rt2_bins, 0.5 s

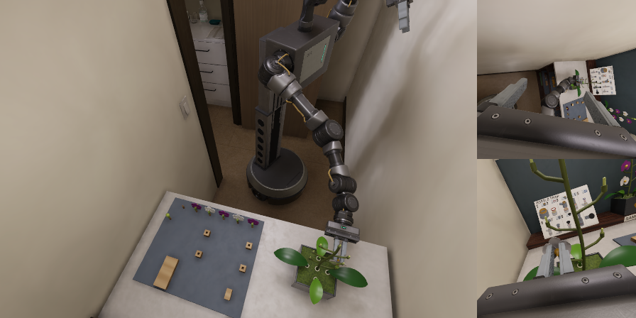R 727 -645 233, 43 -89 -12, -90 -43 -5, 11. L 459 -57 731, 56 -31 -77, 8 -90 43, 110. Base. Camera 656 -996 1096, -46 39 -80, 70 71 -6

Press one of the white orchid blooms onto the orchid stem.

0 129 128 126 128 128 128 255 128 128 128 128 128 128 0 128 128 128
